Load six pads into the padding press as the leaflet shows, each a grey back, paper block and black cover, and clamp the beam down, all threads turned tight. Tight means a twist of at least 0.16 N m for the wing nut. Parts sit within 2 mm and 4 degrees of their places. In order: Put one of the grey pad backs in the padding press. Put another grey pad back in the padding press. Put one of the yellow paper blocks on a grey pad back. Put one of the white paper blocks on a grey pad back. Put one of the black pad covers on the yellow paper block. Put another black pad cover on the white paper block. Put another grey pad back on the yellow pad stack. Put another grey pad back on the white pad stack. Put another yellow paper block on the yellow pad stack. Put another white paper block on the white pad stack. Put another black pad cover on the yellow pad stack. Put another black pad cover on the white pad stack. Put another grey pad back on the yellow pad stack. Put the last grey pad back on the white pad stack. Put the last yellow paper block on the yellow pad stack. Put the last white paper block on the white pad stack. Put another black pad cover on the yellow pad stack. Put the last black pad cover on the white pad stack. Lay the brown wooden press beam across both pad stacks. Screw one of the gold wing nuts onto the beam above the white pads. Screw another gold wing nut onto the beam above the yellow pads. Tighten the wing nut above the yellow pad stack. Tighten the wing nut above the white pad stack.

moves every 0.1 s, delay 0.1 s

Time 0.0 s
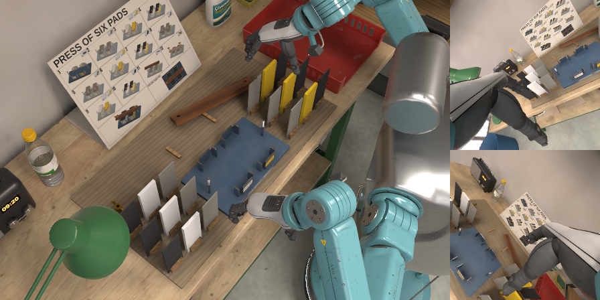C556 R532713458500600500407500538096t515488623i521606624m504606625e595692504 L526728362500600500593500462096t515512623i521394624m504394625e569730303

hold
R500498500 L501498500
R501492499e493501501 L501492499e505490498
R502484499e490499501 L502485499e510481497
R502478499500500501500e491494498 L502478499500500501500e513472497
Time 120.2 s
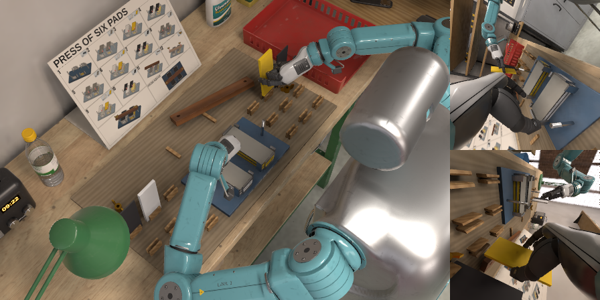C556 R534766498436561546441499420033t515513624i515578626m506544564e650731498 L498766424468591526440501420039t515491624i515417626m507456574e485754333

R491486489488501485500 L463494474511500515500
R491486489488501484500 L465502473511500515500
R491487489488500484500 L466507473512500515500
R491488487488500485500 L467514472512500515500
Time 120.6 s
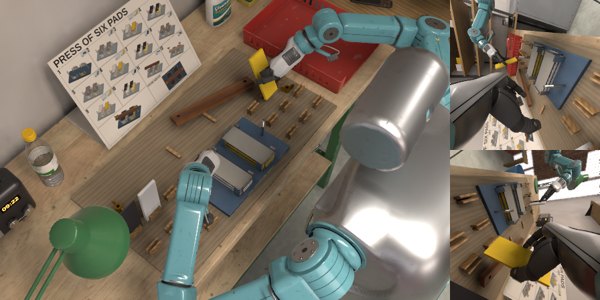C556 R531761493453581535440500420033t515513624i515578626m506545564e637733501 L483763413450577538439500420039t515491624i515417626m507456574e485750314

R490490485488500485500 L468520471512500515500
R490494482488500484500 L470526472512500514500
R490498478488500484500 L473528474512500514500
R489501475487501485500 L480523479509500511500
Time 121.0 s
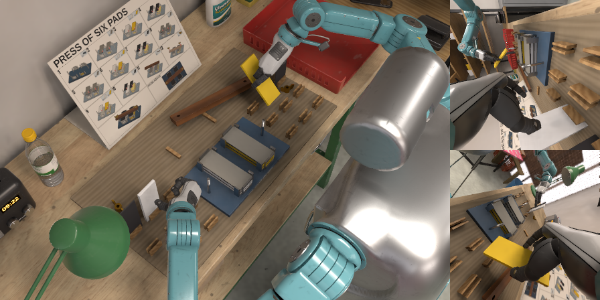C556 R528758485474595520440500420033t515513624i515578626m506545564e621733503 L469771401435557550440500420039t515491624i515417626m507456574e494744290

R489503472487501485500 L487514486506500507500
R489504471488500485500e468498497 L494507494
R489506470488500485500 L498503498501500501500
R489506470488500485500
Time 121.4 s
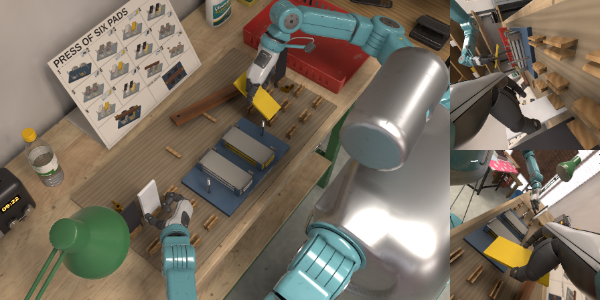C556 R525760472497600503440500420033t515513624i515578626m506545564e607733502 L464776396430547553439500420039t515491624i515417626m507456574e498739283

R490507470487500485500
R490509471487500485500
R489515472487500486500
R489526475488501487500
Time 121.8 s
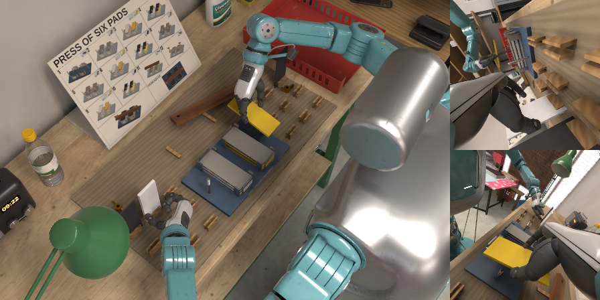C556 R522763459520597485440500420033t515513624i515578626m506545564e594735497 L464776396430547554439500421039t515491624i515417626m507456574e498739283

R490536479488501488500
R493532485491501491500
R496523491494500495500
R498511496
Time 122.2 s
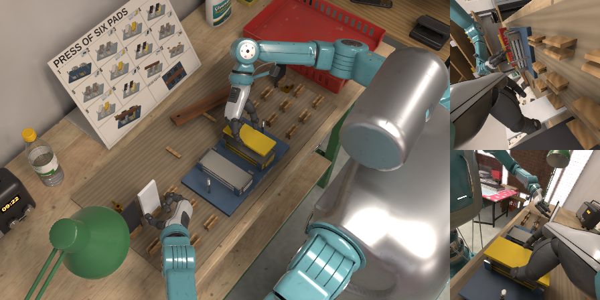C556 R519775450535589471439498421033t515513624i515578626m506545564e585742490 L464776396430547554439500420039t515491624i515417626m507456574e498739283

R499504499
hold
hold
R500499500500500499500
hold
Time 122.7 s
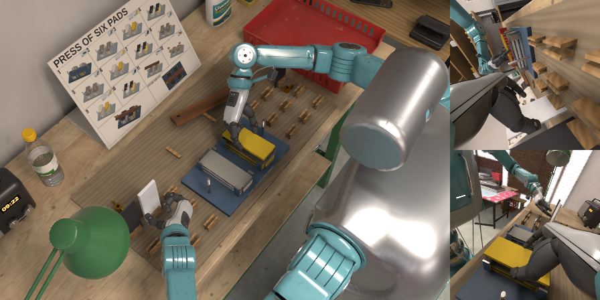C556 R519777449536588470439498421033t515513624i515578626m506545564e584744489 L464776396430547554439500421039t515491624i515417626m507456574e498739283

R500500500
R500500500501500501500 L498501502
R499501500503501503500 L495502504
R499504500503501503500 L492503506500501499500
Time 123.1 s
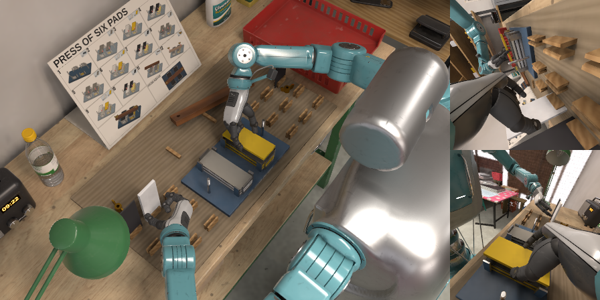C556 R519777449536588470439498421033t515513624i515578626m506545564e584744489 L464777396430547554439500421039t515491624i515417626m507456574e498739283

R500508501 L490504508
R500510500 L490503508
R500510500 L492502507500500499500
R500507500 L495500504
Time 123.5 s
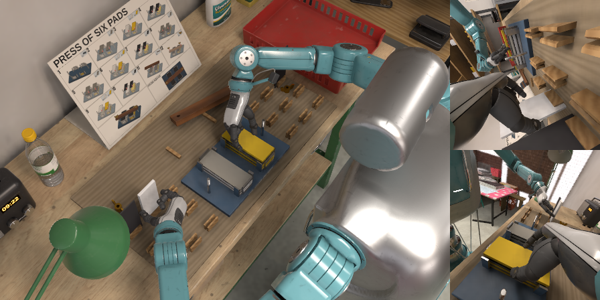C556 R518780450533590472438499421033t515513624i515578626m506545564e585745489 L460778399431548554439501421039t515491624i515417626m507456574e496740287

L498499502
L499500501
hold
Rt500506499i500494499 Lt500495500i500504500
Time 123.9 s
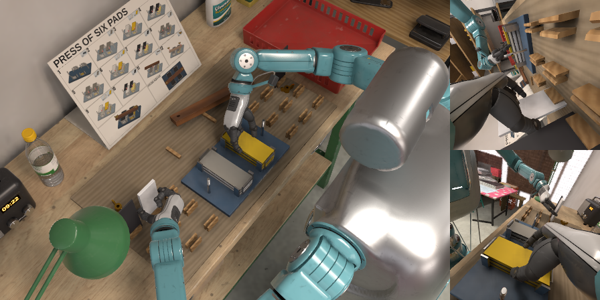C556 R518782450533590472438499421033t515513624i515578626m506545564e585746489 L459778400431548554439501421039t515491624i515417626m507456574e495741288

Rt501500500i500499500
Rt500499500i500501500 Li500504500
Rt500499500i500502500 Lt500501500i500501500
Rt500498500i500502500 Lt500497500i500504500
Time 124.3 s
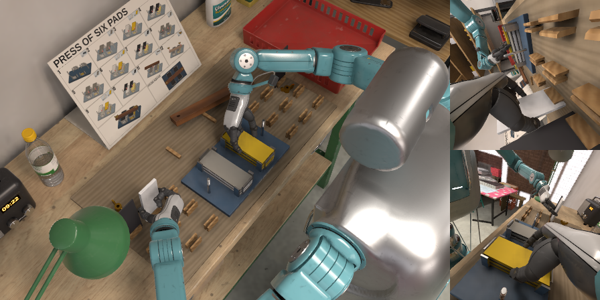C556 R518782450533590472438499421036t515511624i515581626m506545564e585746489 L459778400431548554439501421035t515488624i515420626m507456574e495741288

Rt500497500i500503500 Lt501492499i501508499m500500498
Rt500497500i500503500 Lt501489499i501510499m500500497
Rt500499500i500503500m500499505 Lm500500497
Rm500500506 Lt501488499i501511499m500500497
Rm500500506 Lm500500497
Rt500501500m500500506 Lm500500497
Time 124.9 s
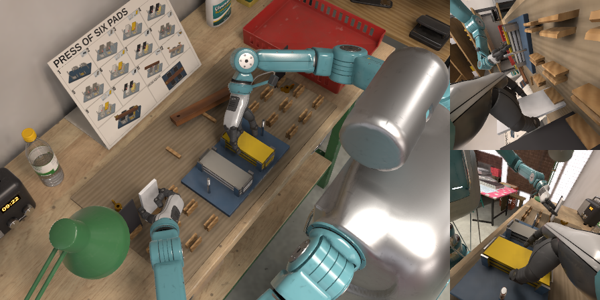C556 R518782450533590472438499421040t515509624i515584626m506544568e585746489 L459778400431548554439501421033t515487624i515421626m507456570e495741288

hold
Lm500500497
R500499500i500499500m500500501 L500499500
R500493500 L500492500m500500497
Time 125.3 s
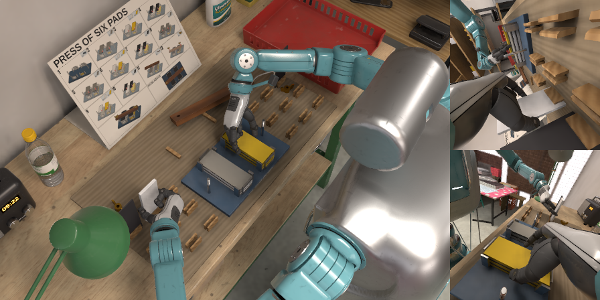C556 R518782450533590472438499421039t515510624i515584626m506544573e585746489 L459778400431548554439501421033t515487624i515421626m507456567e495741288

R501483501 L501482501
R503469506500499500500e501483508 L506472507497500497500
R506460513502499501500 L512466516494500494500t500488499m500499498
R512462523505499504500 L520468526491500490500
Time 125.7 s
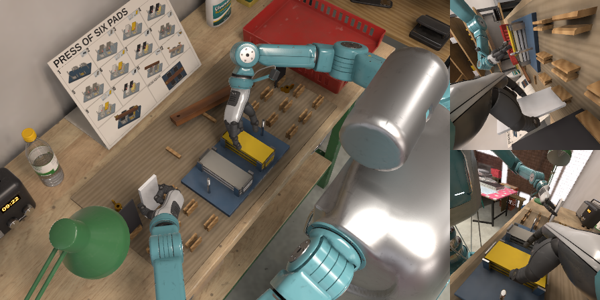C556 R519775451533590472439499421039t515510624i515584626m506544574e585742490 L460771401432550553439501421033t516486624i515421626m507456564e494739288

R517470531507499507500 L525472533489499487500
R520482535509499511500 L528475535488499486500
R520492536511500513500 L527479532487500485500
R520496535512500514500 L525485526487500485500
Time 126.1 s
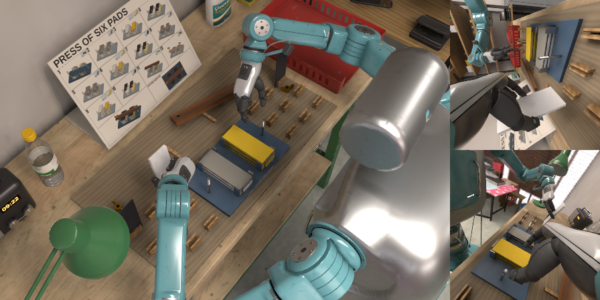C556 R524762463524595482440500420039t515510624i515584626m506544574e593735497 L469760414442568545440501420033t515486624i515421626m507455562e485745306

R520497534512500514500 L522490520487500486500
R521497534512500514500 L520495514488500485500
R521497535512500514500e541494506 L519499511488500485500
R520498534511500514500e541492504 L518502509488500485500
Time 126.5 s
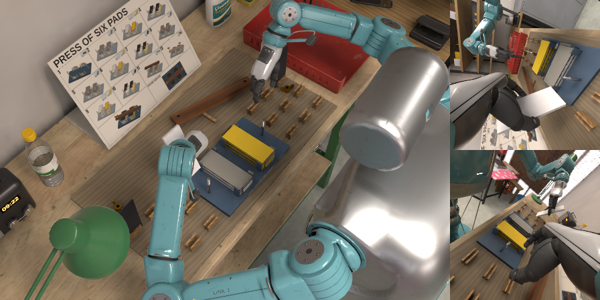C556 R532761479502600498439500420039t515510624i515583626m506544574e610734502 L479756423460586531440500420033t515486624i515421626m507455562e479743327

R519500532511500513500e540496500 L517502509488500485500
R518504528512500514500e540498497 L517503508488500485500
R517507524512500514500 L517503508488500485500
R516510519512500514500 L517503508487500486500
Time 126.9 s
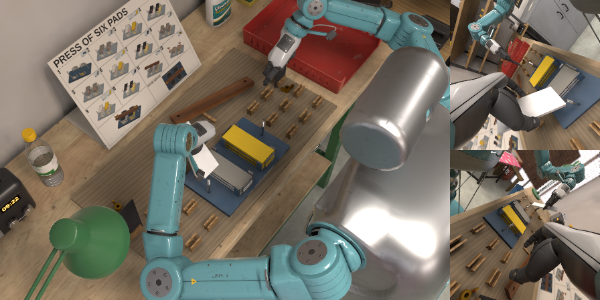C556 R538761493481597514439500420039t515510624i515583626m506544574e627732503 L487757426481597515440500420033t515486624i515421626m507455562e479742338

R515512516512500514500 L517503509487500486500
R514515513511500514500 L517506508488500485500
R514515512511500514500 L516509507489500485500
R513515511512500514500 L513516505489500485500
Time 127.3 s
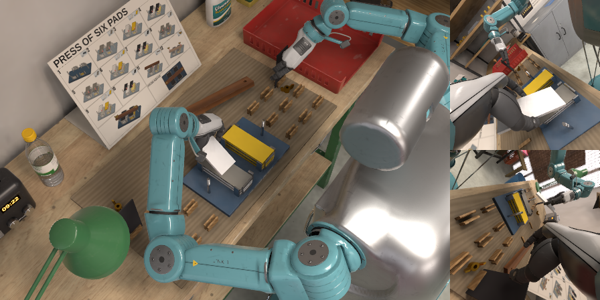C556 R544766502461587530439500420039t515510624i515583626m506544574e644730500 L496759429503600497439500420033t515486624i515421626m507455562e480741349

R513515511512499515500 L511524502488499485500
R513516511511499515500 L509532500488499485500
R513516511511500514500 L507534500489500485500
R511513510510500512500 L506528499492500488500
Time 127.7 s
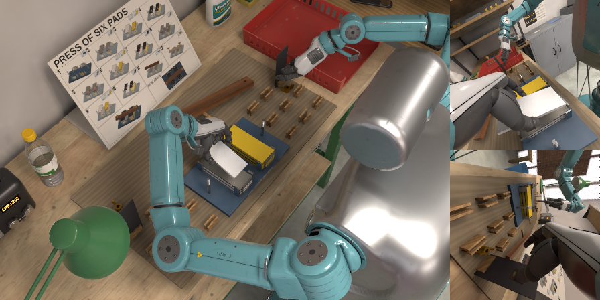C556 R548772507443571542440499420039t515510624i515583626m506544574e657723496 L501768430526595481440501420033t515486624i515421626m507455562e483745355

R508510509508500509500 L504520499495499492500
R505506506505501505500 L502511499497499496500
hold
hold
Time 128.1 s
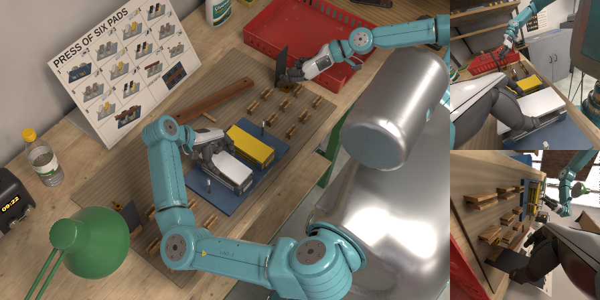C556 R551776511435558549439500420039t515510624i515583626m506544574e661719494 L504777430539588474441502419033t515486624i515421626m507455562e486749357

hold
R496502502499499499500 L499503501499499499500t501491499i501510499
R493504506498498498500 L499507501498499498500t501492499i501508499
R491506509498498498500 L500511501m500500501
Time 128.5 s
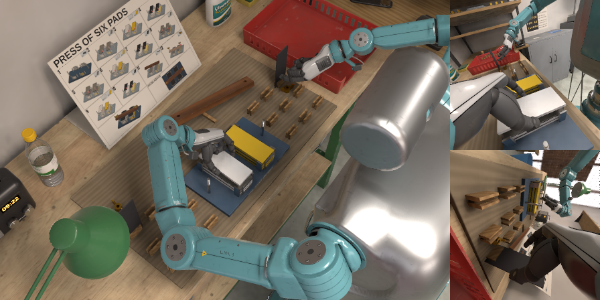C556 R551776511435558549440500420039t515510624i515583626m506544574e660720494 L504778430539588474441502419033t515486624i515421626m507455562e487750358

R490505509498499499500 L500512500t500493499i500507499
R491503508 L500511499i500506499m500500502
R493501506 L500508500t500494500
R496500503 L500504500500499500500m500500502
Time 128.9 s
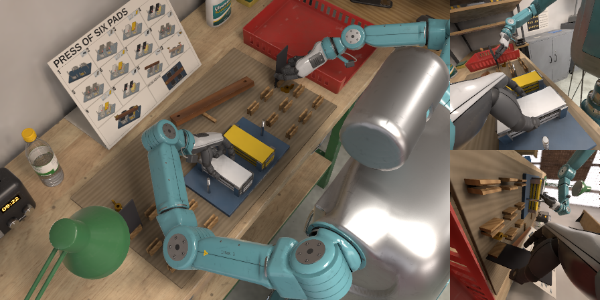C556 R547778515435560546441499419039t515510624i515583626m506544574e657727496 L504782430541587472442502419034t515487624i515421625m507455563e488751358

Li500505500
Lm500501502
R500500500t500502500i500499500 L500501500t500496500i500504500
Rt500504500i500497500 Lt500499500i500502500m500500499
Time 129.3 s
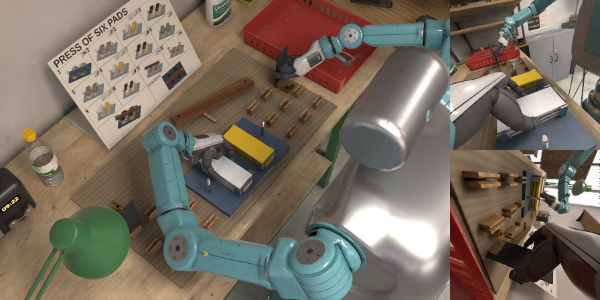C556 R546778515435560546441499419039t515510624i515583626m506544574e656728496 L504783430541587473442502418033t515486625i515420626m507456566e488752358

Rt500504500 Lt500501500i501500500
Rt500504500i500496500 Lt500502500i500499500
Rt500504500i500495500 Lt500502500i500498500
Rt501501500i501498500 Lt500503500i500498500
Rt501504499i501496499m500500498 Li500498500
Rm500500497 Lt500501500i500498500m500500504
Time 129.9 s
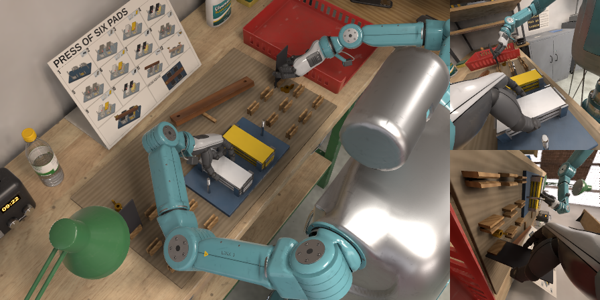C556 R546778515435560546441499419034t515513625i515580626m506544574e656728496 L504783430541587473442502418037t515489625i515418626m507456565e488752358

Rt500505500i500495500m500500497 Lm500500506
Rt500505500i500495500m500500497 Lm500501507
Rm500500497 Lm499501505
Rm500500497
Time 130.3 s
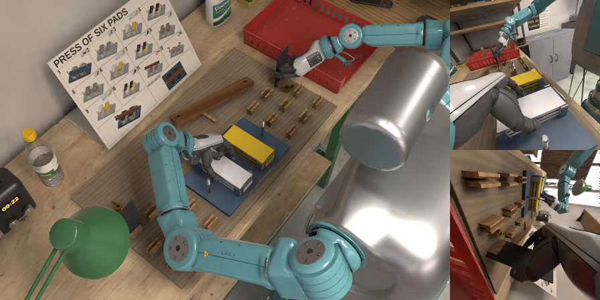C556 R546778515435560546441499419033t515513624i515580626m506544570e656728496 L504783430541587473442502418039t515490625i515416626m507456571e488752358

Lm500500502
hold
R500497500 L500496500
R500490500 L500488500
R499481499499500499500 L498476499501501502500
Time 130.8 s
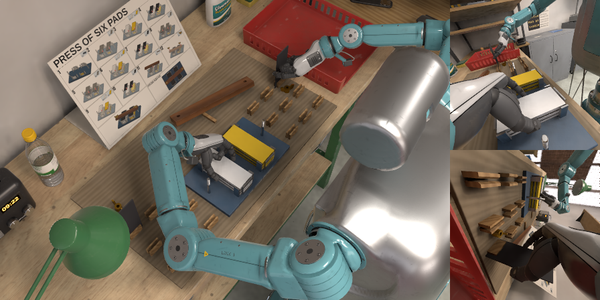C556 R546778515435560546441499419033t515513624i515580626m506544567e656728496 L504783430541587473442502418039t515490625i515416626m506457574e488752358

R498473497498500497500 L495462498504501506500
R495473493495500494500 L491456496507501509500
R491480489492500490500 L488457494509502512500
R488485486489500487500 L487466493510502514500
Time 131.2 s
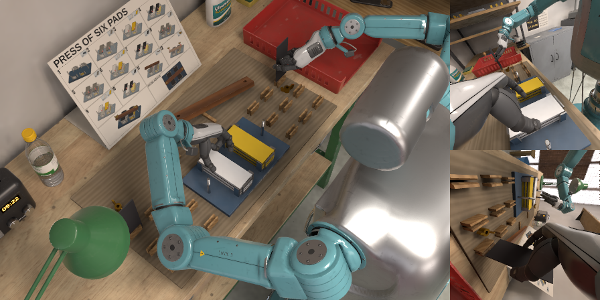C556 R545768514438565544441499419033t515513624i515580626m506544567e655724497 L501769429533591477441501419039t515490625i515416626m506457574e484746356

R488487486488500485500 L487477492511501514500
R489488486489501485500 L487488491511500514500e490493478
R488488486489501485500e468505511 L487495490511500514500
R488488485489501486500 L487498490511500514500
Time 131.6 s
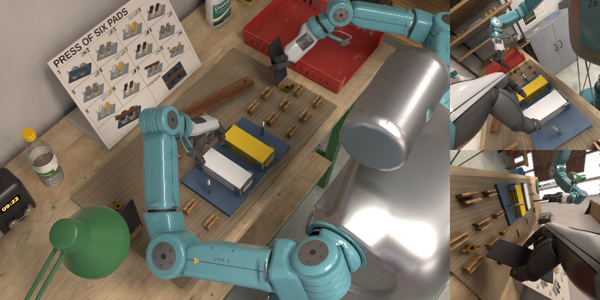C556 R541763507454582533441499420033t515513624i515580626m506544567e645729500 L495759426512599491440500420039t515490625i515416626m506457574e480741349

R488488484488500486500 L488499490512500514500
R487491482488500485500 L488500490512500514500
R486493479489500485500 L488501490512500514500
R485496474489501486500 L488501490511500514500
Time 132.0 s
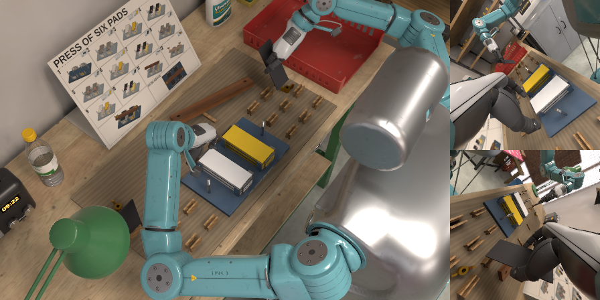C556 R537759500474595519440499420033t515513624i515580626m506544567e629730503 L489758422491599507440500420039t515490625i515416626m506457574e479742338

R484500469489501486500 L488500490511500514500
R483503466489500486500 L488500490512500514500
R483505464488500486500 L487501490512500514500
R483505463488500486500 L487502490512501514500
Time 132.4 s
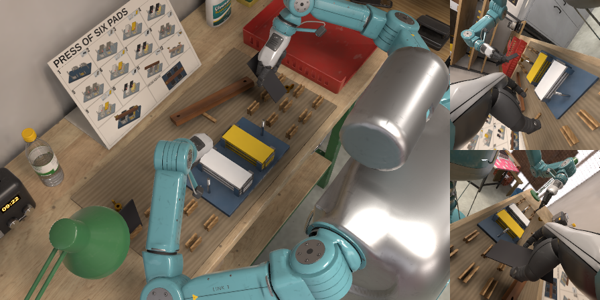C556 R532759486495600504439500420033t515513624i515580626m506544567e614731503 L483758418470593523440500420039t515490625i515416626m506457574e480743326

R483506463488500486500 L487502490512501514500
R483506464488500487500e464503491 L485504487511500514500
R483506464489500487500e466501490 L481507481511500514500
R483509464489500486500 L477512474511500513500
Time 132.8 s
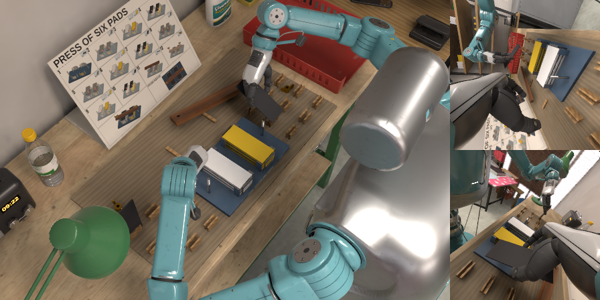C556 R526761470516598487440500420033t515513624i515580626m506544567e598733499 L477758414451579537440500420039t515490625i515416626m506457574e483745312

R484515465488500486500 L474518466509500511500
R485523471488501488500 L472522462507500508500
R488532478489501489500 L472523461505500506500
R492532486491501492500 L473522463504500505500
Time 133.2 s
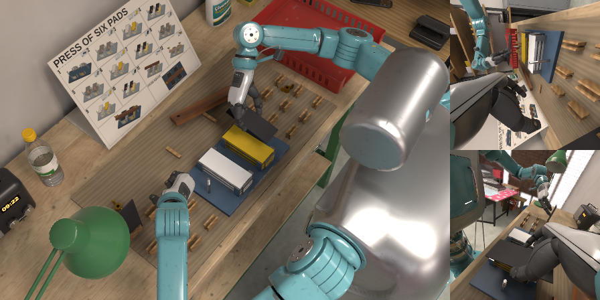C556 R520767455536589472439500421033t515513624i515580626m506544567e585737492 L466765400439565546439500420039t515490625i515416626m506457574e492739291

R495523491494501495500 L474521466504500504500
R497513495497500497500 L477518469503500504500
R499506498 L482514476502500504500
L488509485
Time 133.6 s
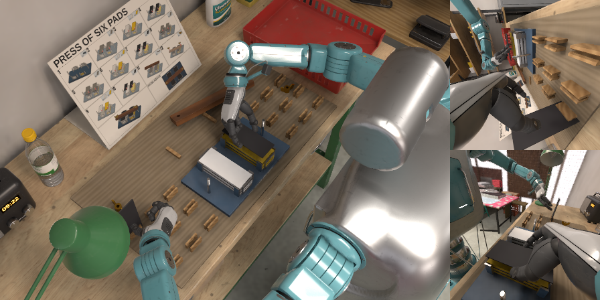C556 R519777450544582464439498421033t515513624i515580626m506544567e580742487 L456773385435558550439501420039t515490625i515416626m506457574e497725280

L494504493501500501500
R500500501
hold
hold
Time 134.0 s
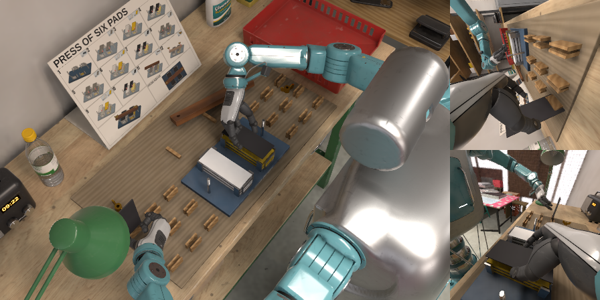C556 R519777450544582464439498421033t515513624i515580626m506544567e580742487 L453776381434556550439500420039t515490625i515416626m506457574e498723278

R500504500499500500500 L498502503500500499500
R501508499 L494505506499501498500
R500510499 L491505509499501498500e498524508
R500508500 L490504509499501498500
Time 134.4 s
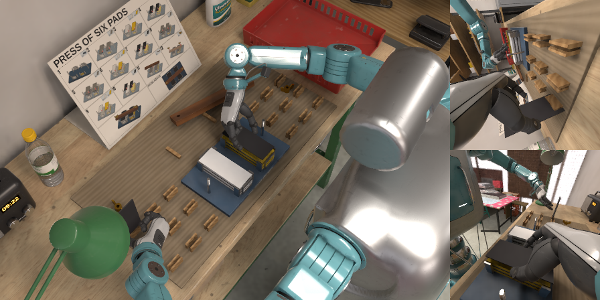C556 R519779450544582463439498421033t515513624i515580626m506544567e580743486 L452777382435557551439501421039t515490625i515416626m506457574e498726279

R500506500 L491503507
R500504500 L493501506
R500502500 L496500504
hold
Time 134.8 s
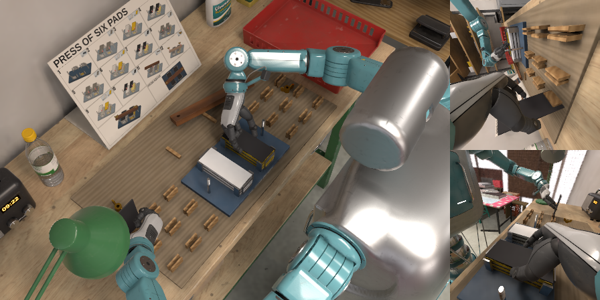C556 R519782450544582463439498421033t515513624i515580626m506544567e580744486 L448778386437559551438501421039t515490625i515416626m506457574e497734283

L500500500
Rt499504500i501496500 Lt500498500i500502500
Rt500501500i500499500 Lt500496500i500505500
Rt500499500i500501500 Lt500496500
